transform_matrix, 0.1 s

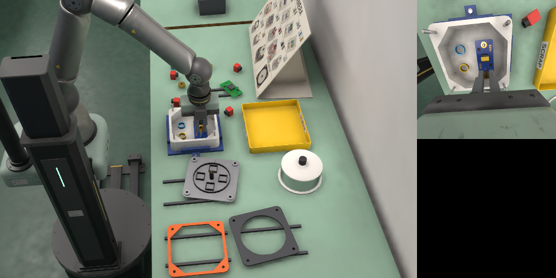R -63 -428 858, 0 1 -100, 1 -100 -1, 11. Base. Camera -1079 -398 1912, 67 -3 -74, -8 -100 -3
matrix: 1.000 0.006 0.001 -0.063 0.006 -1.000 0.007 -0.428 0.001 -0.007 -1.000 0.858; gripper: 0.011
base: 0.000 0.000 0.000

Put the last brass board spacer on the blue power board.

matrix: 1.000 0.006 0.002 -0.063 0.006 -1.000 0.004 -0.428 0.002 -0.004 -1.000 0.853; gripper: 0.000
